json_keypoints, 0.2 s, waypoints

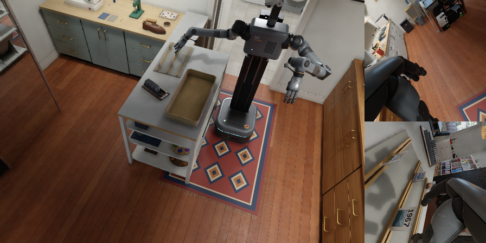R 2 -733 85, 2 -58 -82, 99 -12 10, 35, tips 16 10 123, 27 81 124, 6 43 74, -13 40 66. L 570 207 380, 0 0 -100, -100 0 0, 96, tips 17 13 122, 29 -106 123, 6 -107 125, -18 -107 121. Base. Camera 1910 -187 1583, -59 -13 -79, -29 96 6
{"right": {"points": [0.3, -663.9, 183.4, -25.1, -729.9, 82.6, 29.6, -736.4, 88.3], "thumb": [16.4, 10.3, 123.2], "index": [26.7, 81.0, 124.4], "middle": [5.6, 43.4, 74.5], "ring": [-13.1, 40.1, 66.4]}, "left": {"points": [570.2, 207.6, 499.9, 512.1, 207.5, 380.0, 628.1, 207.5, 379.9], "thumb": [16.9, 12.7, 122.0], "index": [29.1, -106.0, 123.5], "middle": [5.6, -106.9, 124.6], "ring": [-18.0, -107.0, 121.0]}, "base": [0.0, 0.0, 0.000]}

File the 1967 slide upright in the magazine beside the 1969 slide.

{"right": {"points": [1.9, -663.7, 169.4, -24.0, -729.5, 68.7, 30.6, -736.5, 74.3], "thumb": [16.6, 10.7, 123.3], "index": [26.7, 81.1, 124.4], "middle": [5.6, 43.5, 74.1], "ring": [-13.3, 40.0, 66.0]}, "left": {"points": [570.4, 207.5, 499.9, 512.1, 207.4, 380.1, 628.1, 207.4, 379.8]}}
